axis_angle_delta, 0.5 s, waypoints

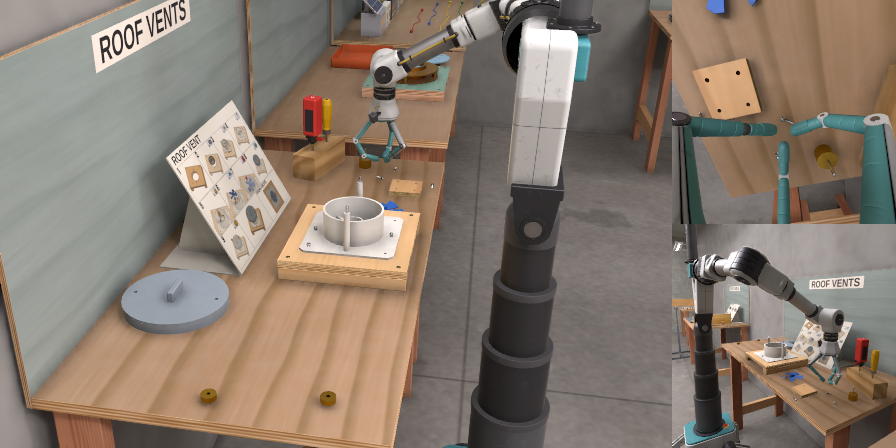R 396 -652 37, 0 0 -100, 76 -65 0, 20, tips 0 -17 168, 14 8 168, -14 8 168. Base. Camera 67 1377 850, 20 -88 -43, -97 -22 0

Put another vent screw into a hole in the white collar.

position: -0.2 0.1 -5.7; rotation: 0.08 0.08 0.99 1.8; gripper: 2.0; thumb: 0.0 0.0 0.0; index: 0.0 0.0 0.0; middle: 0.0 0.0 0.0
base: 0.0 0.0 0.0
